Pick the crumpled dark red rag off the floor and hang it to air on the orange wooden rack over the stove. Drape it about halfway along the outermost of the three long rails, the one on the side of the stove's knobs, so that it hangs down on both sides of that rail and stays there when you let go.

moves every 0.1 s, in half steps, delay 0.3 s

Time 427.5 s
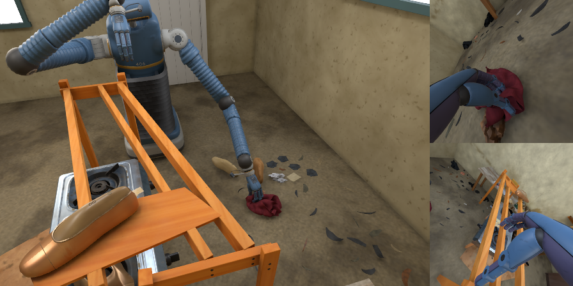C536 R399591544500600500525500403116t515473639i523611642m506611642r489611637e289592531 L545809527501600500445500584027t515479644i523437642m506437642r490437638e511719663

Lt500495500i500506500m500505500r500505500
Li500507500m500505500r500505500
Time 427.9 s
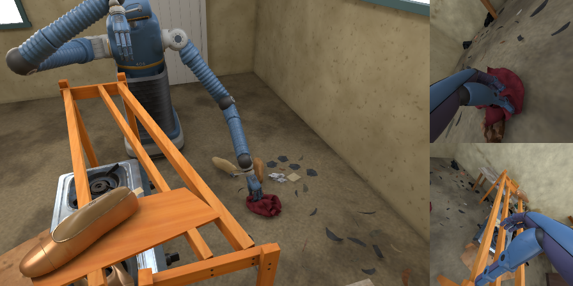C536 R399591544500600500525500403116t515473639i523611642m506611642r489611637e289592531 L545809527501600500445500584016t515474644i523443643m506443642r490443638e511719663

Lt500495500i499508499m500506500r500505500
Lt499500500i499507499m500505500r500505500
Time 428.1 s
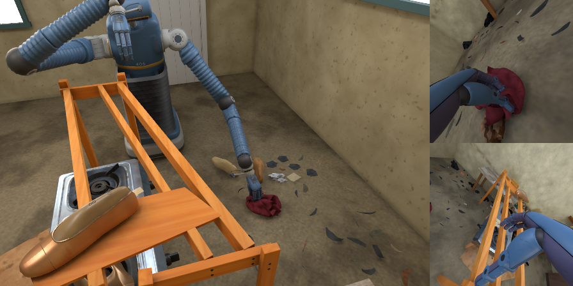C536 R399591544500600500525500403116t515473639i523611642m506611642r489611637e289592531 L545809527501600500445500584012t515473644i523446643m506445643r490446638e511719663

Li499503499m500506500r500506500
Lt500499500m500507499r500506500
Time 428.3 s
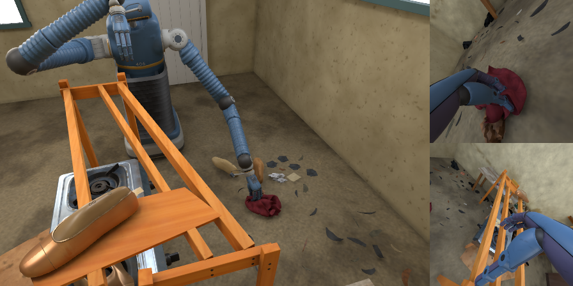C536 R399591544500600500525500403116t515473639i523611642m506611642r489611637e289592531 L545809527501600500445500584007t515471644i524449643m506448642r490449638e511719663

Lt500499500m500507499r500506499
Li499503498m500502498
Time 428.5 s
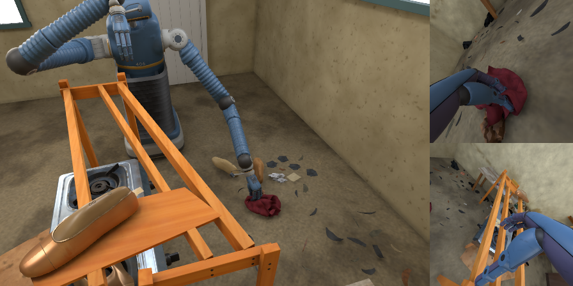C536 R399591544500600500525500403116t515473639i523611642m506611642r489611637e289592531 L545809527501600500445500584007t515473644i524451644m506450643r490452638e511719663

Lt501483499i498511495m500505496
Lt502467496i496517491m500508494r500501500
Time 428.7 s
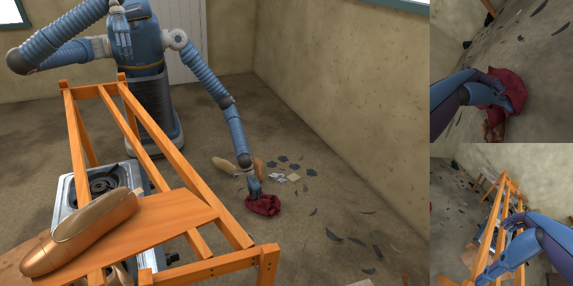C536 R399591544500600500525500403116t515473639i523611642m506611642r489611637e289592531 L545809527501600500445500584006t515473644i523451643m506453643r490456638e511719663

Lt503456492i495522488m499511493
Lm499511494
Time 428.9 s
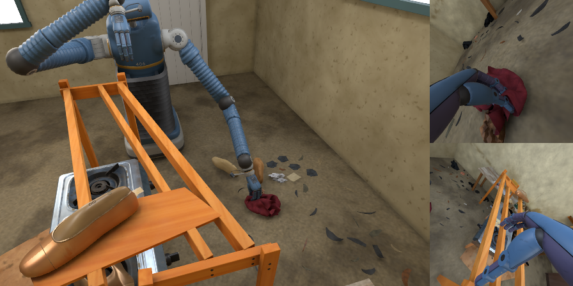C536 R399591544500600500525500403116t515473639i523611642m506611642r489611637e289592531 L545809527501600500445500584006t515474644i523451643m506454643r490458638e511719663

L500484500r501507496
L500466500
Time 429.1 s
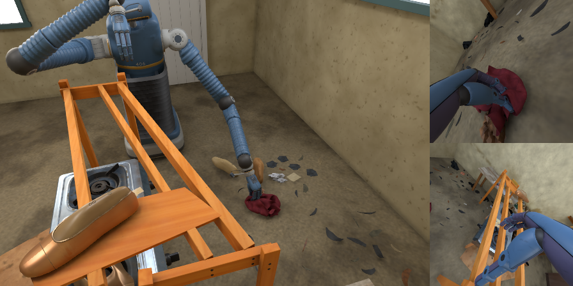C536 R399591544500600500525500403116t515473639i523611642m506611642r489611637e289592531 L545809527501600500445500584004t515472644i523452642m507454642r489456638e511719663

L500444500i497523488
L499426502r500505497
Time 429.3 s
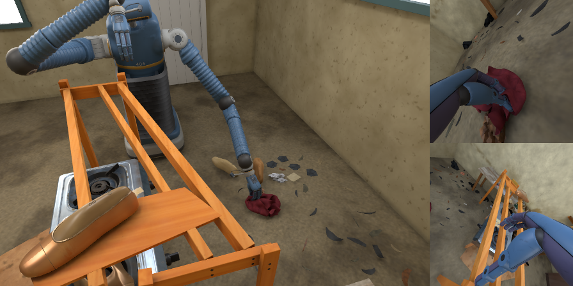C536 R399591544500600500525500403116t515473639i523611642m506611642r489611637e289592531 L545809527501600500445500584003t514471644i520452642m506454642r489456639e512719663

L500408500
L500396500t503458492m499512493
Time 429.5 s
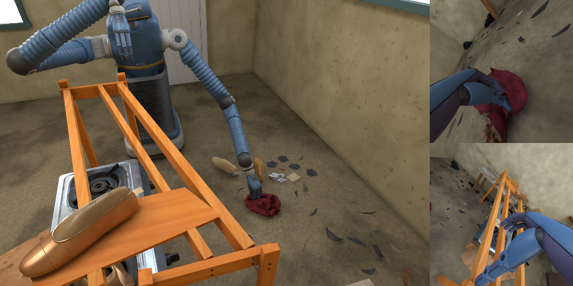C536 R400591544500600500525500403116t515473639i523611642m506611642r489611637e289592531 L545805527501600500445500584003t514471644i520451642m506454642r490457638e513718665

L500388500e534472511
L501386498r501506497e536468508
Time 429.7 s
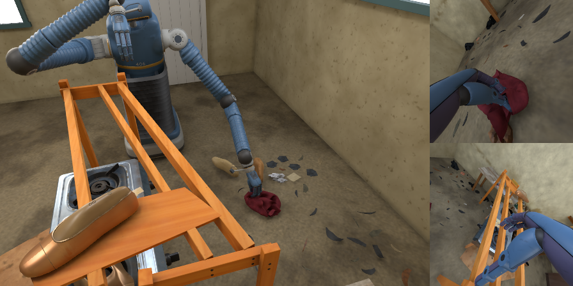C536 R400591544500600500525500403116t515473639i523611642m506611642r489611637e289592531 L545797527501600500445500584003t515471644i524452643m506454642r489457638e516716667

L502384496
L502386496
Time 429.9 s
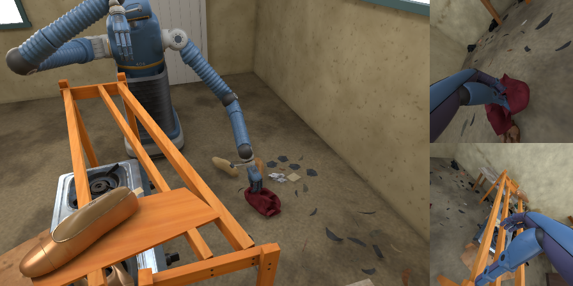C536 R399591544500600500525500403116t515473639i523611642m506611642r489611637e289592531 L545785527501600500445501584003t515471644i524452643m506454642r489457638e520713669

L503386495
L501388494
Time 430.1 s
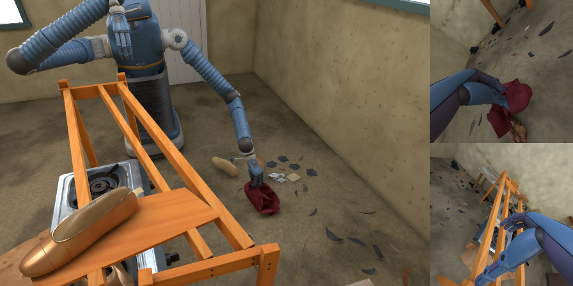C536 R399591544500600500525500403116t515473639i523611642m506611642r489611637e289592531 L545773527501600500445501584003t515471644i524452643m506454642r489457638e524709670

L503386493e526466486
L503384493
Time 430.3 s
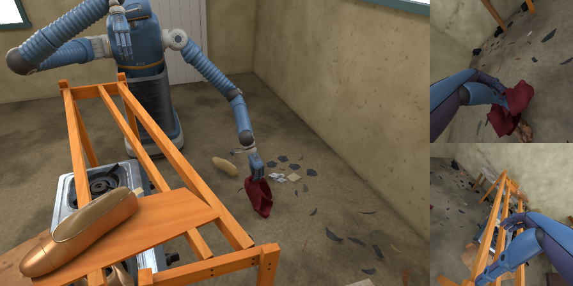C536 R400591544500600500525500403116t515473639i523611642m506611642r489611637e289592531 L545762526501600500445501584003t515471644i524452643m506454642r489457638e527706670

L505384494
L503388493
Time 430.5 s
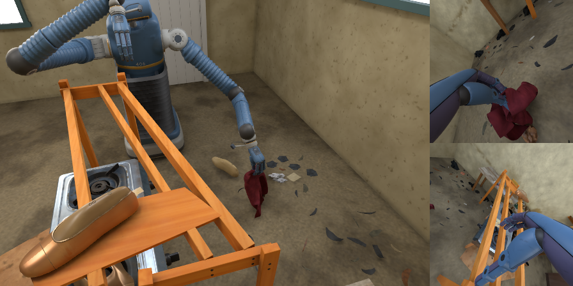C536 R400591544500600500525500403116t515473639i523611642m506611642r489611637e289592531 L545750525501600500445501584003t515471644i524452643m506454642r489457638e530703669

L503394493
L503400495
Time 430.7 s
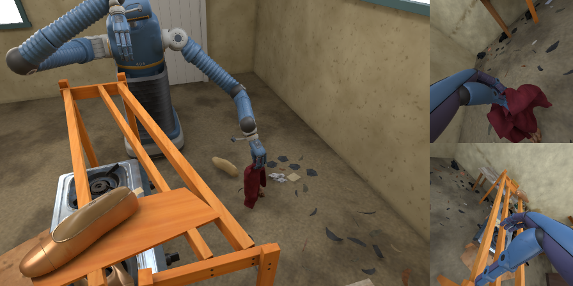C536 R400591544500600500525500403116t515473639i523611642m506611642r489611637e289592531 L546737525501600500445501584003t515471644i524452643m506454642r489457638e533699667

L502414496
L502432496
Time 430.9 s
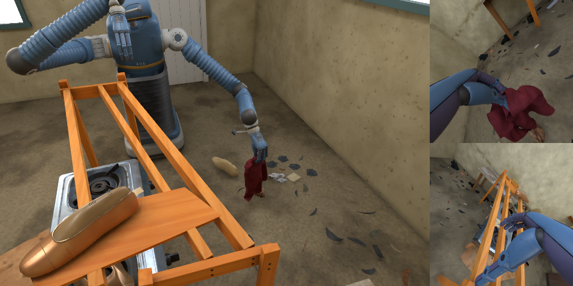C536 R399591544500600500525500403116t515473639i523611642m506611642r489611637e289592531 L546726524501600500445500584003t515471644i524452643m506454642r489457638e535696665

L499456497e509486486
L498478499
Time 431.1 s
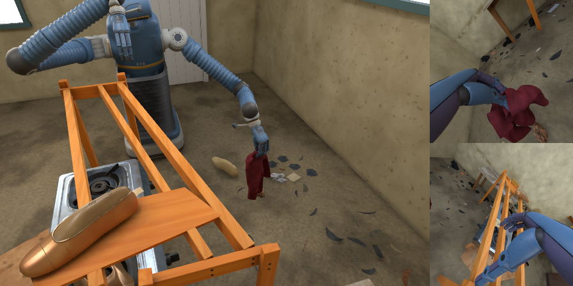C536 R399591544500600500525500403116t515473639i523611642m506611642r489611637e289592531 L547716523501600500445500584003t515471644i524452643m506454642r489457638e536693663

hold
hold
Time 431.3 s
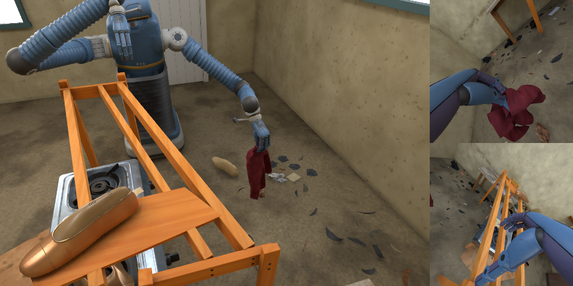C536 R399591544500600500525500403116t515473639i523611642m506611642r489611637e289592531 L547710523501600500445500584003t515471644i524452643m506454642r489457638e537691661

hold
hold
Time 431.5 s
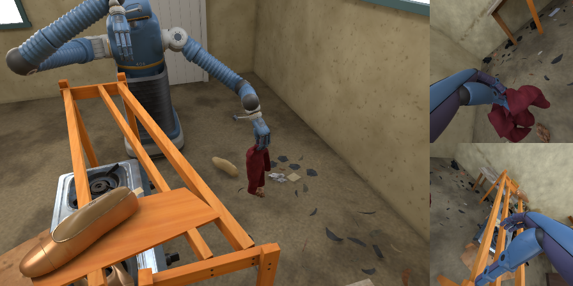C536 R400591544500600500525500403116t515473639i523611642m506611642r489611637e289592531 L547709523501600500446500584003t515471644i524452643m506454642r489457638e538691661

hold
hold
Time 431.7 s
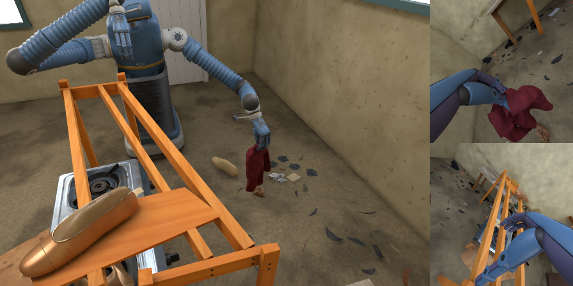C536 R400591544500600500525500403116t515473639i523611642m506611642r489611637e289592531 L547709523501600500445500584003t515471644i524452643m506454642r489457638e538691661

hold
hold
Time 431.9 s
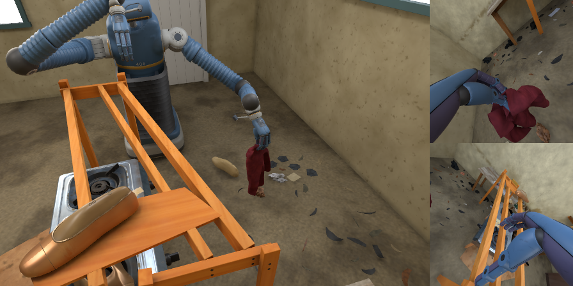C536 R399591544500600500525500403116t515473639i523611642m506611642r489611637e289592531 L547709523501600500445500584003t515471644i524452643m506454642r489457638e538691661

hold
hold
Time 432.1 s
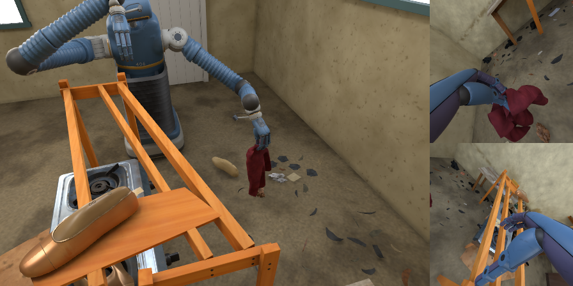C536 R399591544500600500525500403116t515473639i523611642m506611642r489611637e289592531 L547709523501600500445500584003t515471644i524452643m506454642r489457638e538691661

hold
hold
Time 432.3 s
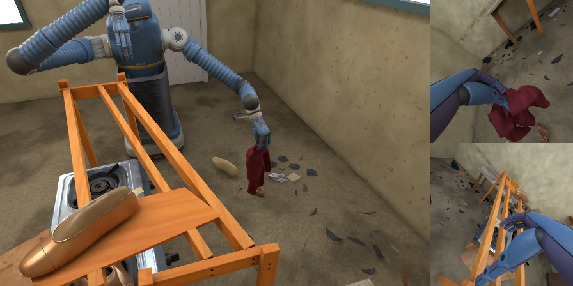C536 R399591544500600500525500403116t515473639i523611642m506611642r489611637e289592531 L547709523501600500445500584003t515471644i524452643m506454642r489457638e538691661

hold
hold
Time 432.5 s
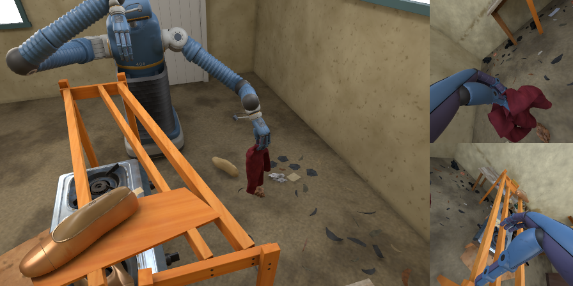C536 R399591544500600500525500403116t515473639i523611642m506611642r489611637e289592531 L547709523501600500445500584003t515471644i524452643m506454642r489457638e538691661

hold
hold
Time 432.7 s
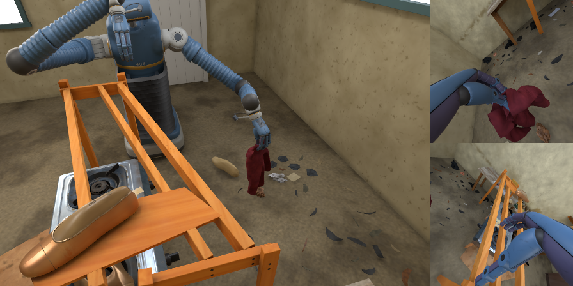C536 R399591544500600500525500403116t515473639i523611642m506611642r489611637e289592531 L547709523501600500445500584003t515471644i524452643m506454642r489457638e538691661

hold
hold
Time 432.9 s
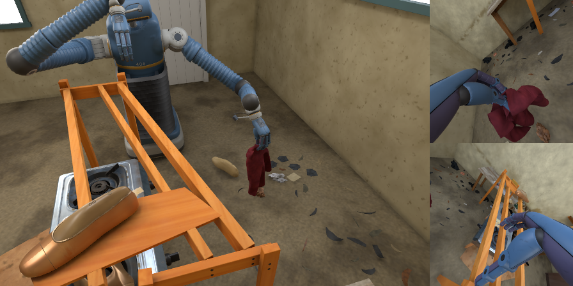C536 R399591544500600500525500403116t515473639i523611642m506611642r489611637e289592531 L547709523501600500445500584003t515471644i524452643m506454642r489457638e538691661

hold
hold
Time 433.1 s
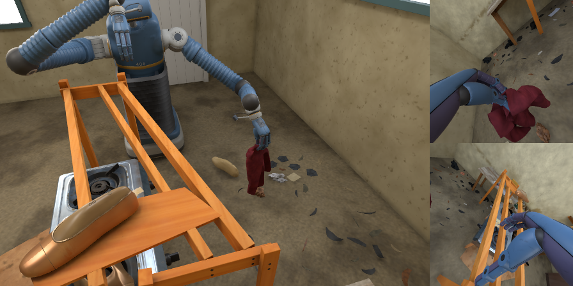C536 R399591544500600500525500403116t515473639i523611642m506611642r489611637e289592531 L547709523501600500445500584003t515471644i524452643m506454642r489457638e538691661

hold
hold
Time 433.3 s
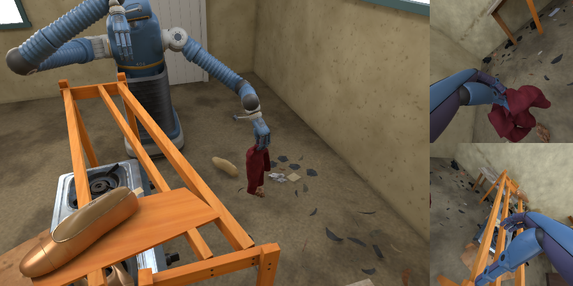C536 R399591544500600500525500403116t515473639i523611642m506611642r489611637e289592531 L547709523501600500445500584003t515471644i524452643m506454642r489457638e538691661

hold
hold
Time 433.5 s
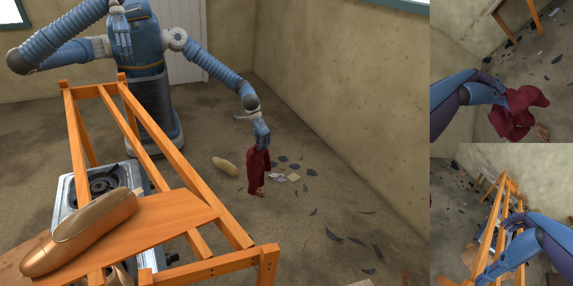C536 R399591544500600500525500403116t515473639i523611642m506611642r489611637e289592531 L547709523501600500445500584003t515471644i524452643m506454642r489457638e538691661

hold
hold
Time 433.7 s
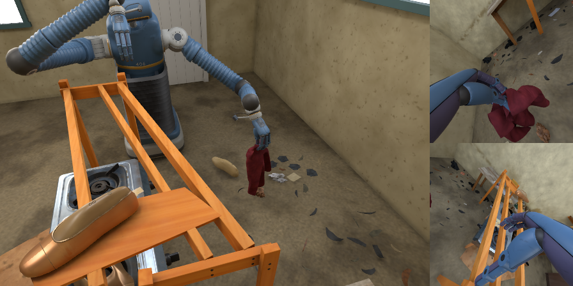C536 R399591544500600500525500403116t515473639i523611642m506611642r489611637e289592531 L547709523501600500445500584003t515471644i524452643m506454642r489457638e538691661

hold
L493472497498508499500
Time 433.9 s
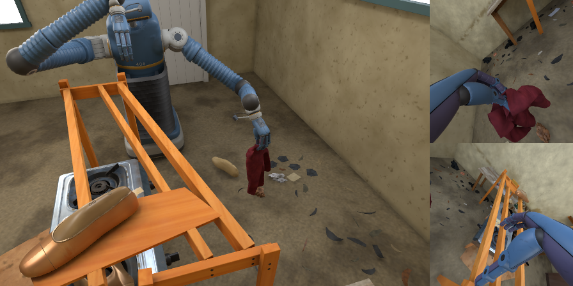C536 R399591544500600500525500403116t515473639i523611642m506611642r489611637e289592531 L547709523501600500445500584003t515471644i524452643m506454642r489457638e538691661

L486448491497514497500
L482426487498520495500
L476416485499524493500
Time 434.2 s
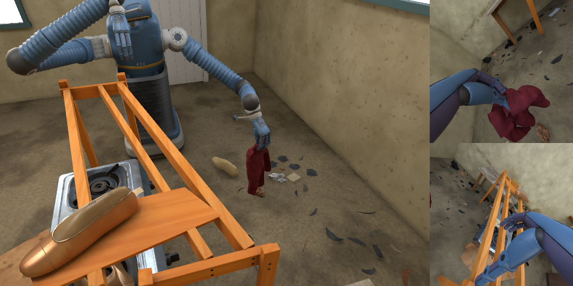C536 R400591544500600500525500403116t515473639i523611642m506611642r489611637e289592531 L546708522501600500447501585003t515471644i524452643m506454642r489457638e538690661

L473404483497528492500
L469396481497530492500
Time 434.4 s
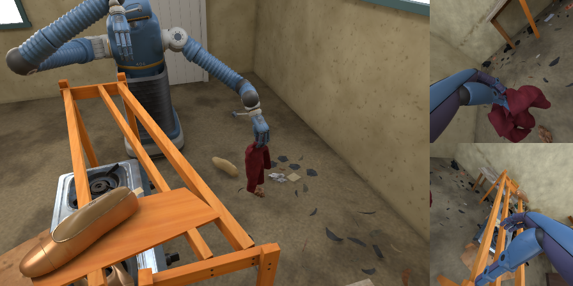C536 R399591544500600500525500403116t515473639i523611642m506611642r489611637e289592531 L545700521503600499454502589003t515471644i524452643m506454642r489457638e539688659

L470394479497532492500
L470394479497532492500
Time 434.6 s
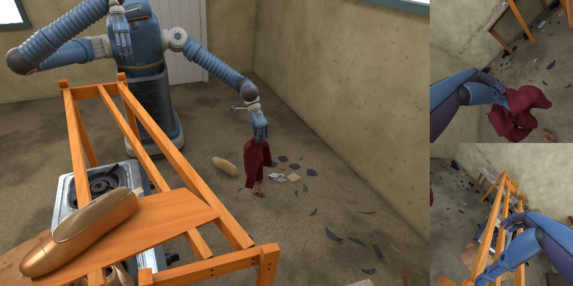C536 R399591544500600500525500403116t515473639i523611642m506611642r489611637e289592531 L542691519506600498463504593003t515471644i524452643m506454642r489457638e541684656

L471394482496530494500
L471394482494530493500
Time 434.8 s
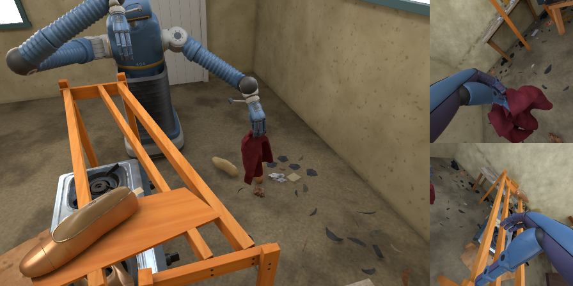C536 R399591544500600500525500403116t515473639i523611642m506611642r489611637e289592531 L539680517509600496474506596003t515471644i524452643m506454642r489457638e542680652

L471394482495532491500
L469394481497532492500
